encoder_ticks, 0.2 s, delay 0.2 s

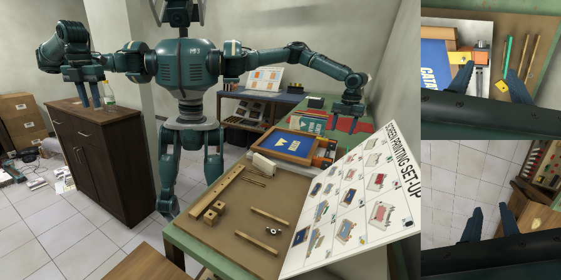R joints 95 63 -75 122 -78 104 -120, 367 -253 293, 1 0 -100, -1 100 0, 29. L joints 74 120 -97 83 101 -70 -78, 126 703 131, 0 0 -100, 63 78 0, 56. Torso joints 478. Base. Camera 967 202 450, -90 -9 -42, -9 100 -1
3124,2767,1193,3435,1156,3235,685,29,2887,3409,941,2991,3200,1254,1157,56,478,0,0,2048

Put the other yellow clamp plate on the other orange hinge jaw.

3124,2765,1192,3433,1155,3235,684,29,2876,3380,944,2988,3193,1261,1242,43,478,0,0,2048
